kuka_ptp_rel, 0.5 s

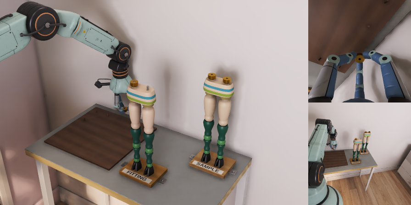R joints 5 62 59 2 48 -19, 654 -52 804, 7 1 -100, 97 23 7, 18, tips 0 -17 146, 15 9 146, -15 9 146. Torso joints 291. Camera -302 -1070 1620, 65 58 -50, 66 -75 -1

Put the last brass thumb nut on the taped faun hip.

PTP_REL {A1 5.07, A2 -10.43, A3 8.90, A4 2.07, A5 2.67, A6 -25.19}
GRIP(3.7)
